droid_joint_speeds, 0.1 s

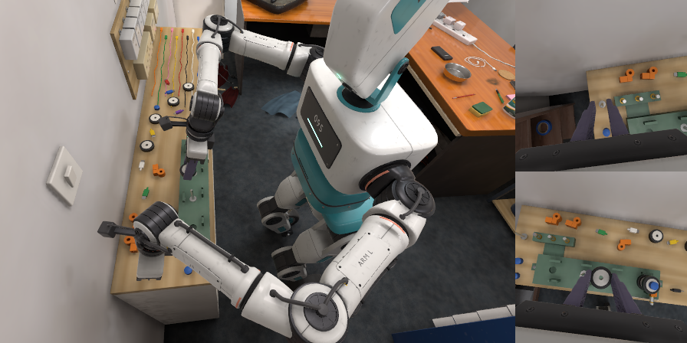R joints 99 28 -94 107 -97 88 -93, 474 -89 933, 25 -4 -97, -14 -99 1, 46. L joints 95 32 -97 81 85 -75 42, 603 169 909, 26 -4 -96, -14 -99 1, 26. Torso joints 326. Base. Camera 460 404 1617, -23 -53 -82, -96 26 10

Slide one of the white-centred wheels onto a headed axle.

[0.07, -0.45, -0.17, -0.27, 0.06, -0.14, 0.19, 0.72, 0.03, -0.01, 0.01, -0.01, 0.02, -0.03, -0.01, 0.80, -0.017, 0.000, 0.000, 0.00]
